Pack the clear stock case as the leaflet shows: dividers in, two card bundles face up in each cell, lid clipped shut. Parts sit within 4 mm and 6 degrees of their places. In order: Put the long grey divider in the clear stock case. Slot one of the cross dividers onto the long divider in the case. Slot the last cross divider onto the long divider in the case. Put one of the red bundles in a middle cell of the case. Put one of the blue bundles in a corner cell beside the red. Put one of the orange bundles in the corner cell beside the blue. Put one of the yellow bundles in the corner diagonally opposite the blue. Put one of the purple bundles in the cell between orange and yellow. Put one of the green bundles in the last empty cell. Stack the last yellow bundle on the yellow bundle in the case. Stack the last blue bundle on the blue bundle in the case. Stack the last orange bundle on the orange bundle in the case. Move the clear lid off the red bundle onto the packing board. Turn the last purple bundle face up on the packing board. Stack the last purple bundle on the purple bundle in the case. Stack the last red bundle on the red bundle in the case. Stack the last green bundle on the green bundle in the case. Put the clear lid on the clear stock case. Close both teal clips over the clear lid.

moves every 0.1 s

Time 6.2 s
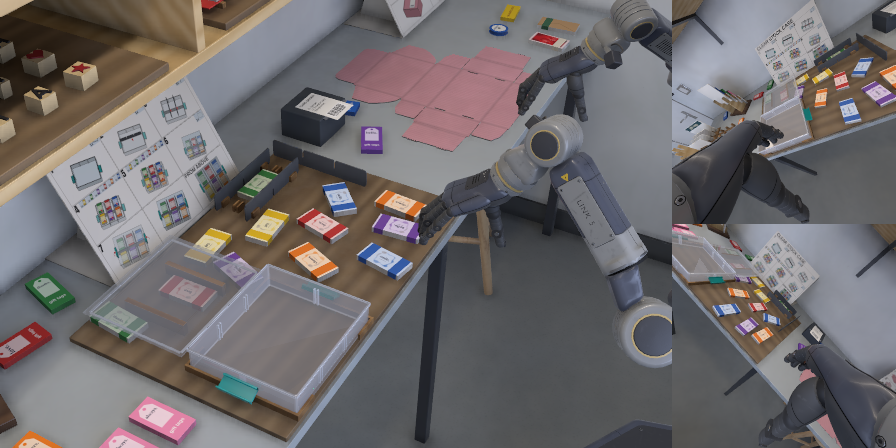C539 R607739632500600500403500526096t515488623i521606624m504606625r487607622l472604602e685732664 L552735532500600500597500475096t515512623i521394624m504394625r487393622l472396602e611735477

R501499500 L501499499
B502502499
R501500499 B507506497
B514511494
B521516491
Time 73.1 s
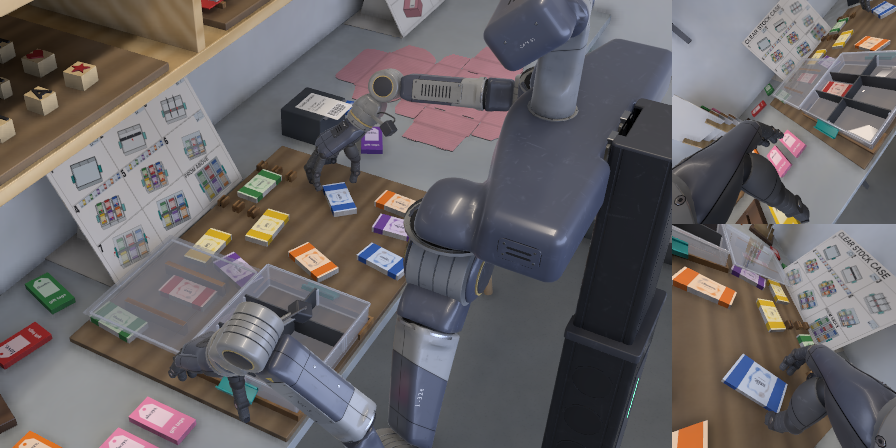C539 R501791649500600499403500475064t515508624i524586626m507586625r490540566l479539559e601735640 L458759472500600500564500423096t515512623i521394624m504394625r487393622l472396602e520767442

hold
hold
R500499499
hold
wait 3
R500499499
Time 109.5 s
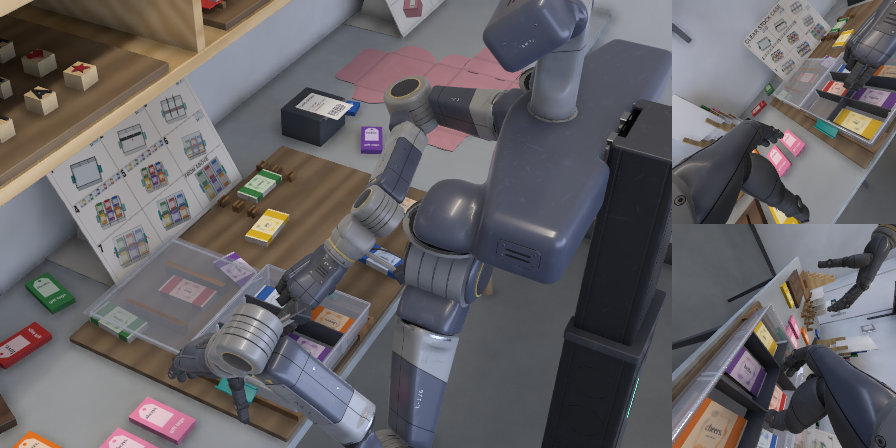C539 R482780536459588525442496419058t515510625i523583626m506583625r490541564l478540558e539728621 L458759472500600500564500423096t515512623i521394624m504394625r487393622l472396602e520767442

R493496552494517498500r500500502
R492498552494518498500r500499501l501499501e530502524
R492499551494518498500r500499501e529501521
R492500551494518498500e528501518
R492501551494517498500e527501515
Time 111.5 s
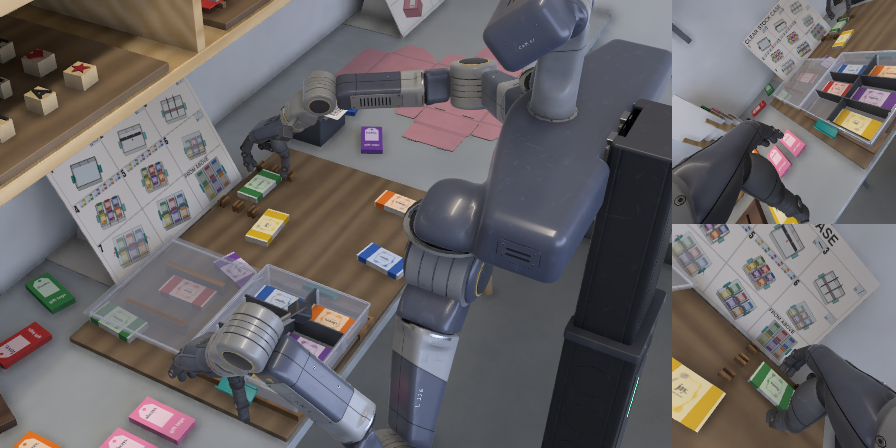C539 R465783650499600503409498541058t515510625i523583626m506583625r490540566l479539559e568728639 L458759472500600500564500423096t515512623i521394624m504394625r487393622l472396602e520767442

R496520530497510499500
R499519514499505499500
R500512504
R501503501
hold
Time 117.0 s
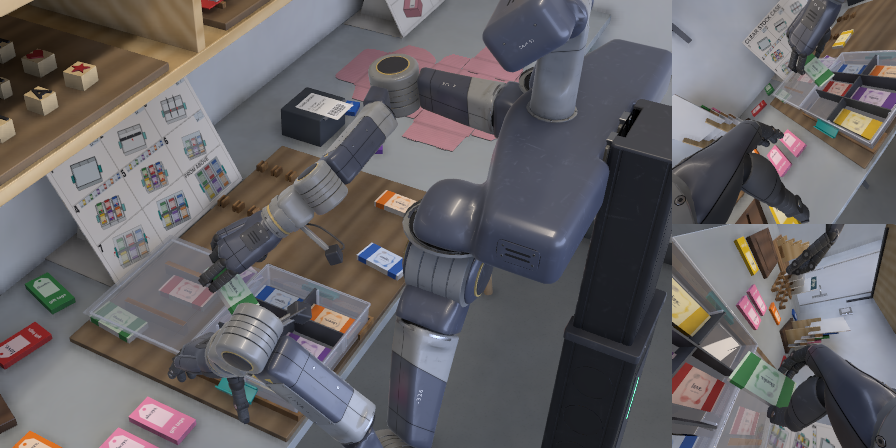C539 R453763538450579535437495423046t515516625i524576626m507576625r490543556l478542550e528712611 L458759472500600500564500423096t515512623i521394624m504394625r487393622l472396602e520767442

R499507454507485502500e483499468
R500514469504490502500e490506478
R501517485502495501500
R501511496
R502503500500499500500
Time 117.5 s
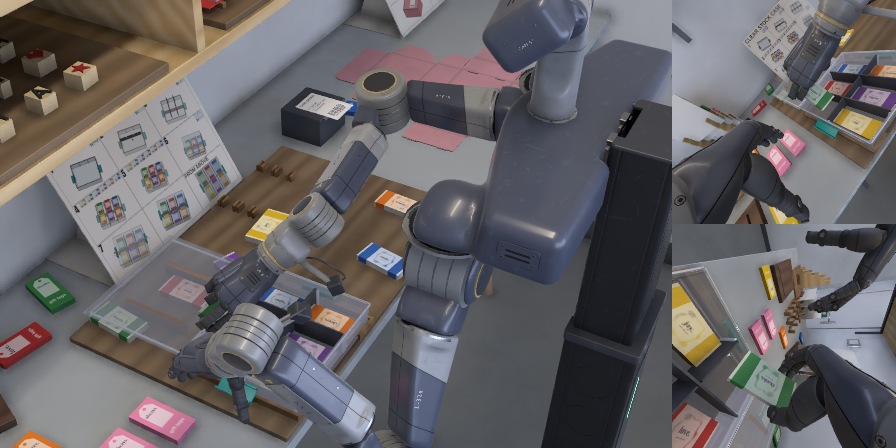C539 R452769523443576533450500413046t515516625i524576625m507576625r490543556l478542550e523714600 L458759472500600500564500423096t515512623i521394624m504394625r487393622l472396602e520767442

hold
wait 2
R501499500
hold
R502499501
hold
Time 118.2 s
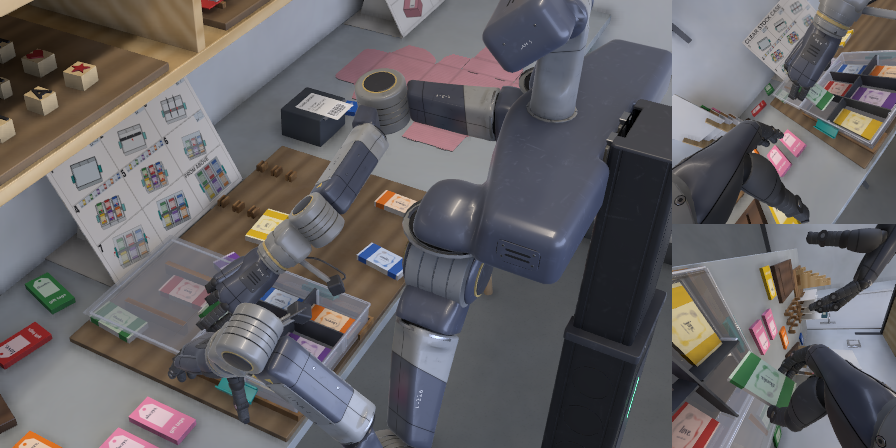C539 R452769523443576533450500413046t515516625i524576625m507576625r490543556l478542550e523714600 L458759472500600500564500423096t515512623i521394624m504394625r487393622l472396602e520767442

hold
hold
R501506500500500499500
R502515500499500498500
R503522500499500498500
R504525500499500498500
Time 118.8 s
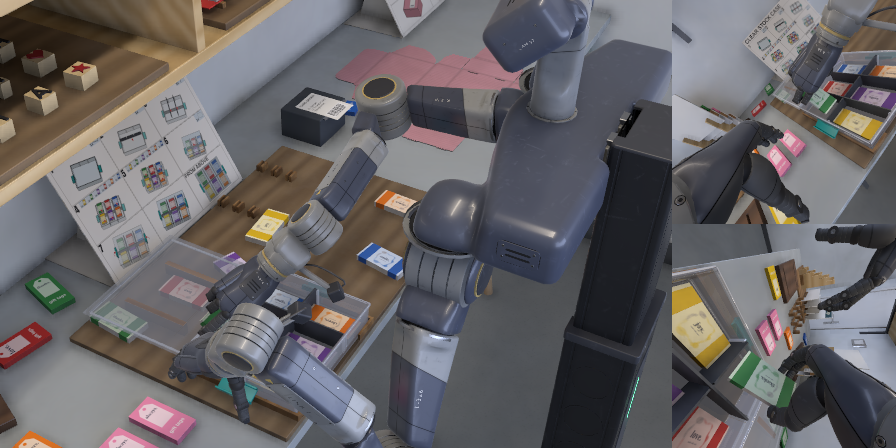C539 R452775523445577532450501413046t515516625i524576625m507576625r490543556l478542550e523718600 L458759472500600500564500423096t515512623i521394624m504394625r487393622l472396602e520767442

R505521499e501510497
R504514499
R503506499
R502501500
hold
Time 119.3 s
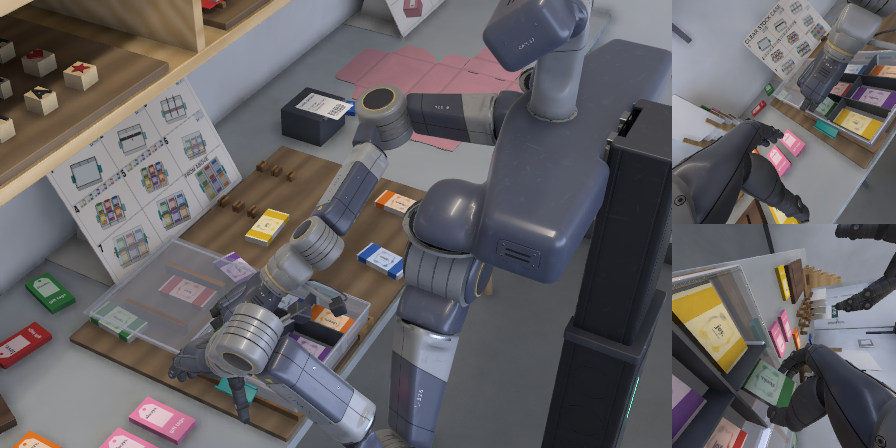C539 R453782523446578532450501413046t515516625i524576625m507576625r490543556l478542550e524721599 L458759472500600500564500423096t515512623i521394624m504394625r487393622l472396602e520767442

hold
hold
R501500500t500506499i500497499m500497499
Rt499500500i500499500m500499500
Rt500498500i500502500m500502500
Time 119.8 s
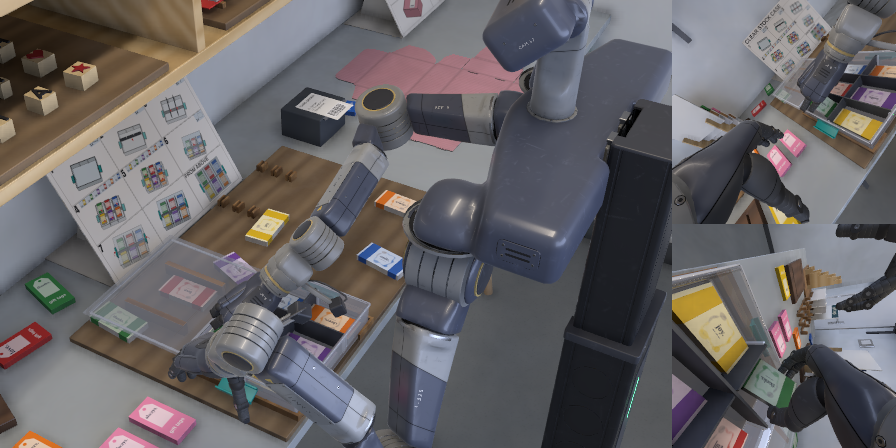C539 R453783523446578532450501413047t515515625i524576625m507576625r490543556l478542550e524721599 L458759472500600500564500423096t515512623i521394624m504394625r487393622l472396602e520767442

Rt500498500i500503500m500503500
R502500501t500497500i500504500m500504500
Rt500495500i500506500m500506500r500499502l500499501
Rt500497500i500504500r500496504l501498505
R501499500i500503500r500499505l500499504
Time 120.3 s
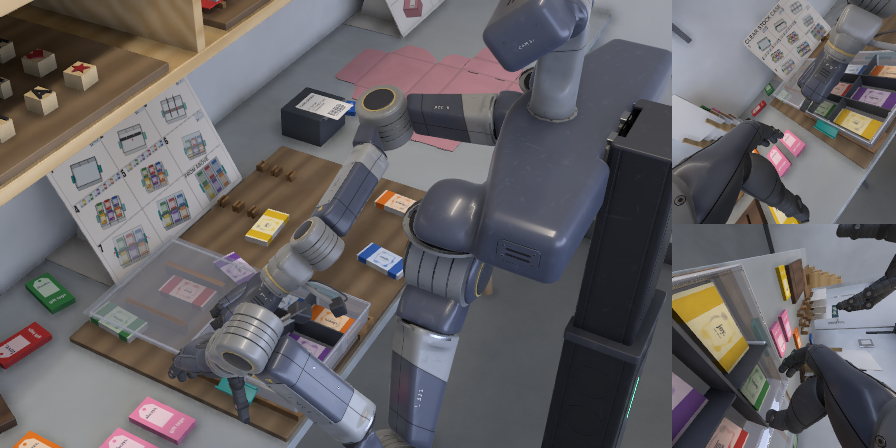C539 R454783523446578532450501413057t515510625i524581625m507583626r490542557l478541552e524722599 L458759472500600500564500423096t515512623i521394624m504394625r487393622l472396602e520767442

R501497500t500498500i500506500m500504500r500499503l501498504
R501488503499502500500i500507500r500501505l500499504
R502479509498504500500t500498500i500507500l501499504
R503479520496509499500i500502500l500501503
R503484530493514498500i500499500r500500502l501500502
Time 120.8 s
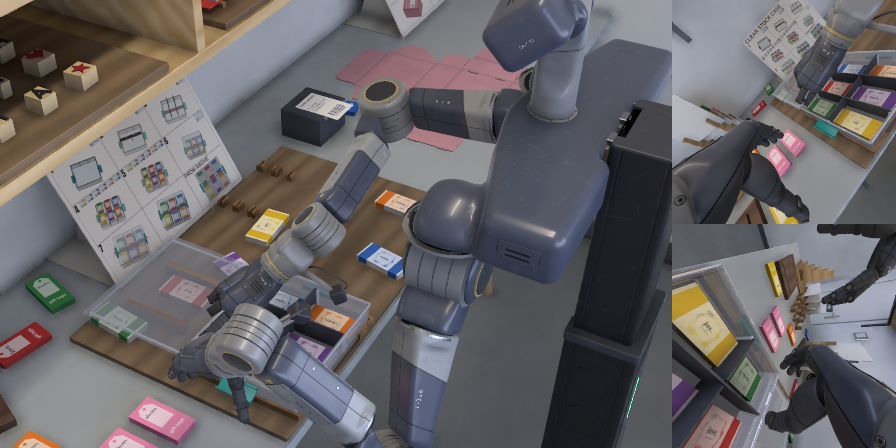C539 R454776527449579533444498417065t515508625i524588625m507587625r490541564l479539559e525719603 L458759472500600500564500423096t515512623i521394624m504394625r487393622l472396602e520767442

R503491534492517497500l500500501e511502521
R504498535492517497500r500499501e511504518
R503501534492516498500r500499501e513508518
R503502534492516498500e514510517
R504502534492517497500e514509516
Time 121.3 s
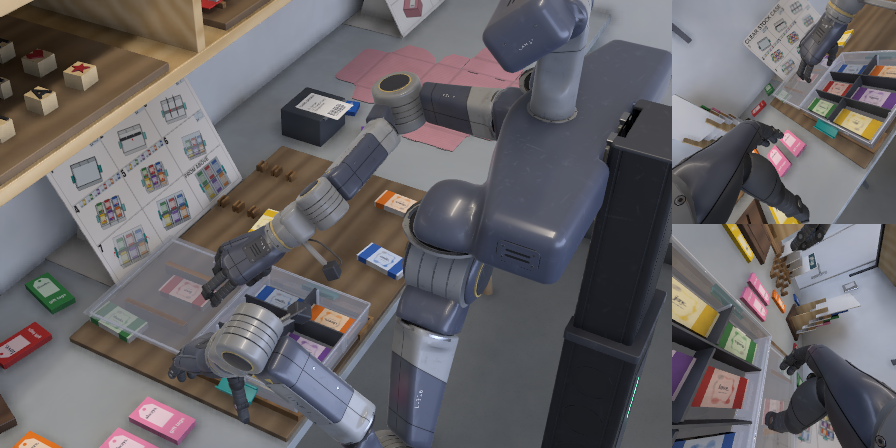C539 R456775546463587533421490439064t515508625i524587625m507587625r490540566l478539560e532723614 L458759472500600500564500423096t515512623i521394624m504394625r487393622l472396602e520767442

R504502534492517497500e515508516
R504502535492516498500
R504502535493516498500
R504502534493516497500
R503502535492517497500e514505512
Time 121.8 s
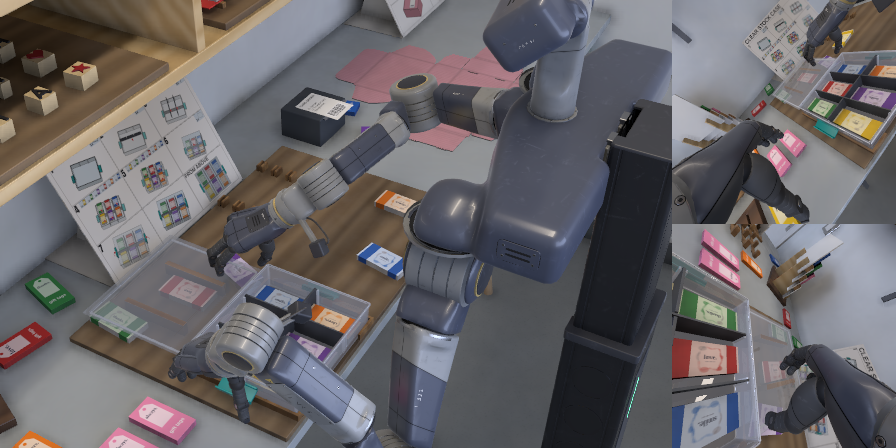C539 R458776565478593529406487468064t515508625i524587625m507587625r490540566l478539560e541728622 L458759472500600500564500423096t515512623i521394624m504394625r487393622l472396602e520767442

R503503535492517498500e515505512
R504502535492516498500e515506510
R504502535492516497500e515507509
R504503536492517497500e513505508
R504503535492516498500
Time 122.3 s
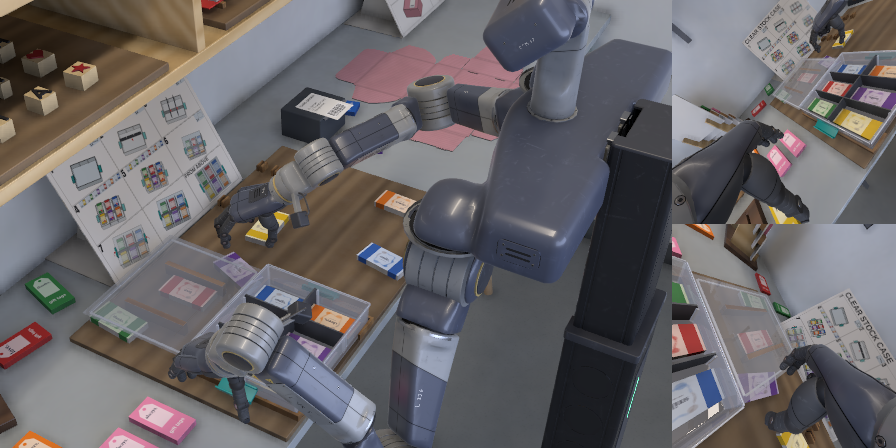C539 R460778584490598518401490502064t515508625i524587625m507587625r490540566l478539560e549731628 L458759472500600500564500423096t515512623i521394624m504394625r487393622l472396602e520767442

R504502535493516498500
R504503535493517497500
R504506535492516497500e511504505
R504513535492516498500e511506504
R504519532493515498500e509509501
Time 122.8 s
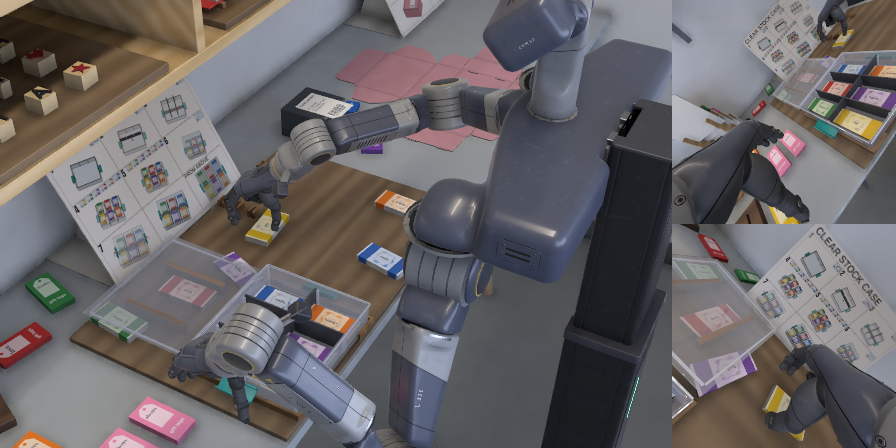C539 R462782603498600505406497533064t515508625i524587625m507587625r490540566l478539560e557734631 L458759472500600500564500423096t515512623i521394624m504394625r487393622l472396602e520767442

R503522522495510499500e507511498
R502520511498505500500e504510497
R501512503
R501504500
R501499500500500500500
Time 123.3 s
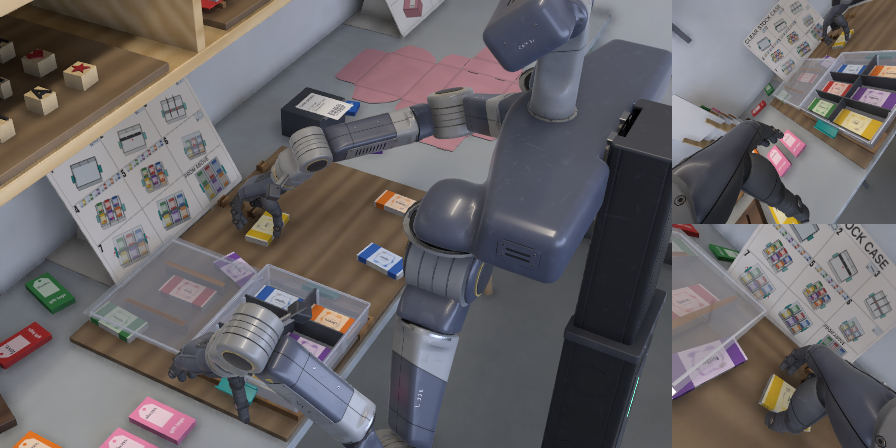C539 R462791609500600500409500542064t515508625i524587625m507587625r490540566l478539560e559738630 L458759472500600500564500423096t515512623i521394624m504394625r487393622l472396602e520767442

hold
R501499500
hold
hold
R501506500t500504500i500495500m500495500
R501512500
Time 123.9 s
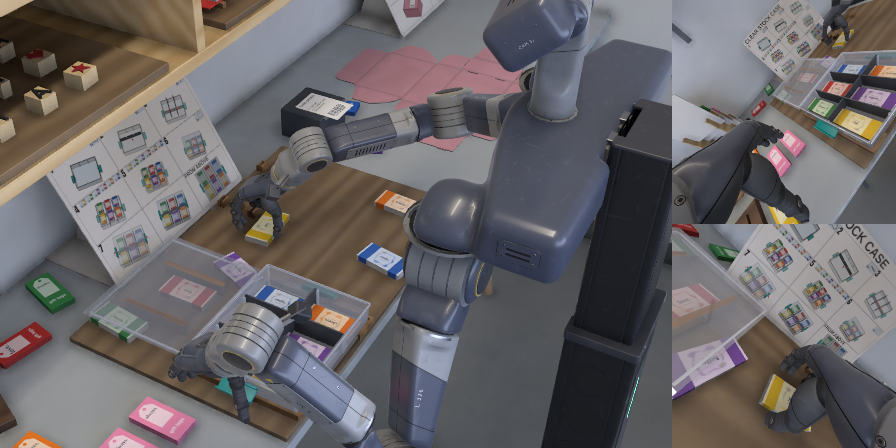C539 R462792609500600500410500543063t515508625i524586625m507586626r490540566l478539560e559739630 L458759472500600500564500423096t515512623i521394624m504394625r487393622l472396602e520767442

R501512500i500495500m500495500
R501508500t500504500i500495500m500495500
R501503500t500504500i500495500m500495500
Ri500495500m500495500
Rt500504500i500495500m500494500
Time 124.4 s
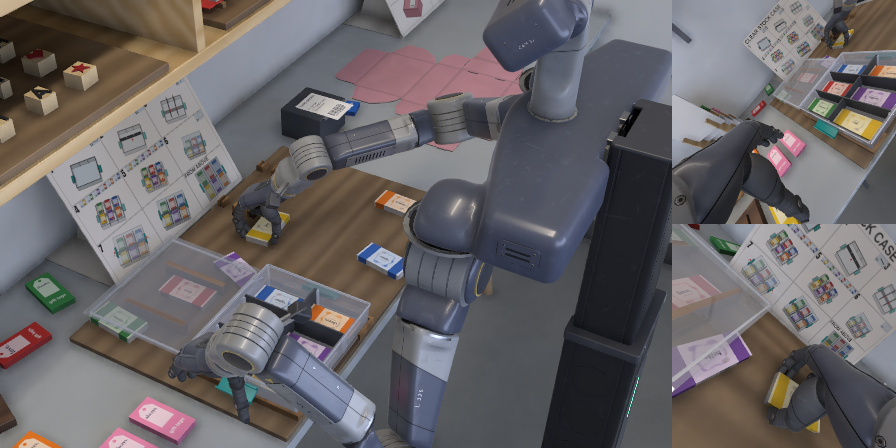C539 R462796609500600500409500543049t515514625i524578625m507578626r490540566l478539560e559741629 L458759472500600500564500423096t515512623i521394624m504394625r487393622l472396602e520767442

Rt500499500i500495500m500494500
Rt500501500i500499500m500499500
Rt500507499i499499500m500498499r500500499l501500499
Rt501513498i499498499m499498498r500500497l501500497
Rt501514498i499496499m499496498
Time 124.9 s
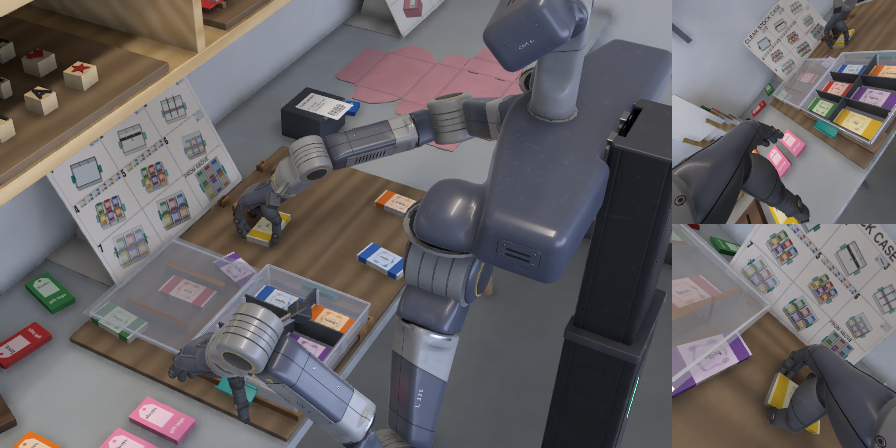C539 R462796609500600500409500543046t515515624i523576626m507576625r490540565l479539559e559741629 L458759472500600500564500423096t515512623i521394624m504394625r487393622l472396602e520767442

R501497500i500493499m500493498r500500497l501500497
R502488497500499500500t500511499i500492499r500500497l501500497
R503477492499496500500e498489505
R506472479497491499500r500500497l500500498e498487506
R509473465496486498500t500513499r500500497l500500498e497489504
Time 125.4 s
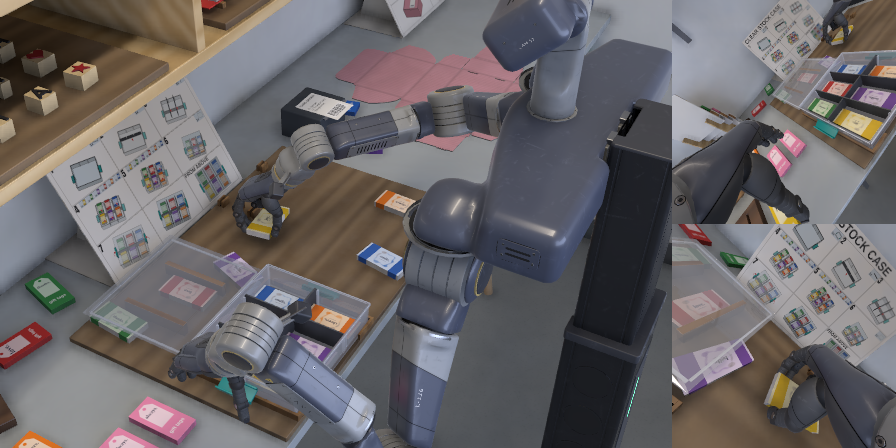C539 R463788604501600498407501536046t515515624i524575625m507575625r490540560l479539554e559737631 L458759472500600500564500423096t515512623i521394624m504394625r487393622l472396602e520767442

R511479457495483498500e495493501
R511486456495481498500e495496499
R511490456494481498500t501513498i499494499m499494499r500501498l500501499e495499498
R510491456494482499500e492499496
R511492456494482499500
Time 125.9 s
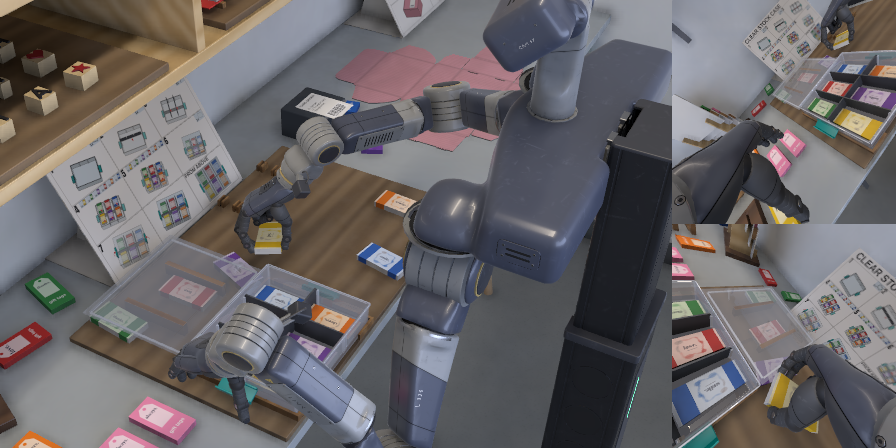C539 R469780579506599490400506502045t515515625i524575625m506576625r490541557l479540552e556735631 L458759472500600500564500423096t515512623i521394624m504394625r487393622l472396602e520767442

R511492456495482498500
R511492456495482498500r499501499l500501499
R510492456494482498500
R510493456494482498500e484498489
R511492456494482498500r500502499l500501499
